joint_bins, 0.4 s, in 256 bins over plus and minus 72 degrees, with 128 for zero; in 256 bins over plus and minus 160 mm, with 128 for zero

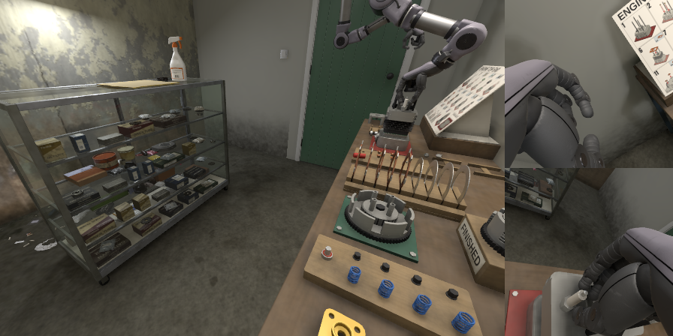R joints 38 10 31 22 -105 -159, 439 -350 1008, -1 1 -100, -86 51 1, 17, tips 15 30 124, 22 64 125, 5 60 124, -11 40 66, -27 38 60. L joints -6 15 126 11 -83 9, 432 318 1198, 0 0 -100, -100 0 0, 10, tips 16 -29 108, 22 -64 110, 5 -44 74, -11 -40 66, -27 -38 59. Torso joints 772. Base. Camera 359 -1369 1143, -45 76 -46, 86 51 1

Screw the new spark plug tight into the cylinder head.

128 128 128 128 128 128 19 128 132 128 127 122 128 128 121 128 128 128 128 128 128 128 128 128 128 128 128 128 26 128 128 128 128 128 128 128 128 128 128 128 128 128 128 128 128 128 128 128
